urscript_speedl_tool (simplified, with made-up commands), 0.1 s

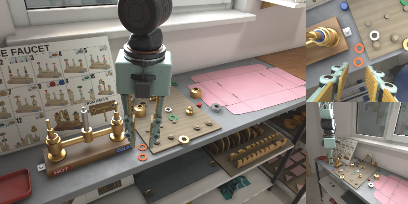R -8 434 463, 0 100 0, 100 0 -1, 39. Camera 1303, 3 56 83, 100 -5 0

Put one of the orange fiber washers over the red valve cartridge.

speedl(in_tool([0.007, 0.008, 0.061, 0.00, 0.00, 0.00]), a=5)
rq_move(199)
